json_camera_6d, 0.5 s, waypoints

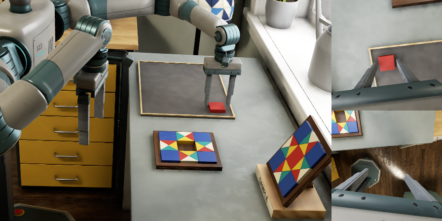R -192 40 1429, -8 87 48, -16 47 -87, 128. L 189 -33 2015, -8 87 48, -99 -2 -13, 69. Camera 967, 8 -87 -48
{"right": {"position": [-0.192, 0.040, 1.429], "rotation": [0.984, 0.148, -0.100, -0.159, 0.466, -0.870], "gripper": 0.128}, "left": {"position": [0.189, -0.033, 2.015], "rotation": [0.101, 0.487, -0.867, -0.992, -0.020, -0.127], "gripper": 0.069}}

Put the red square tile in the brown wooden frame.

{"right": {"position": [-0.192, 0.041, 1.429], "rotation": [0.984, 0.147, -0.101, -0.159, 0.466, -0.870], "gripper": 0.128}, "left": {"position": [0.188, -0.025, 2.020], "rotation": [0.101, 0.488, -0.867, -0.992, -0.020, -0.127], "gripper": 0.069}}
